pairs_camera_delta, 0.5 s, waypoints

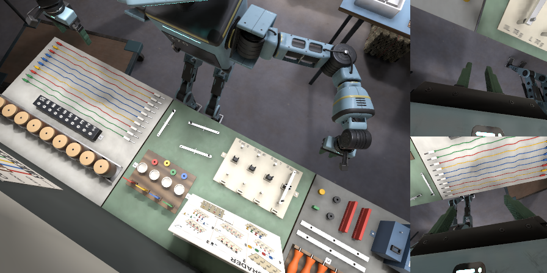R -489 -382 888, 1 31 95, -88 -46 15, 110. L 519 72 1012, 1 30 95, -92 -36 12, 31. Base. Camera 1107, 0 -31 -95

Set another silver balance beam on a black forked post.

R: position x=+0 y=+0 z=+0 | L: position x=-188 y=-48 z=+34 rotation rx=+0.1 ry=+9.4 rz=+30.7
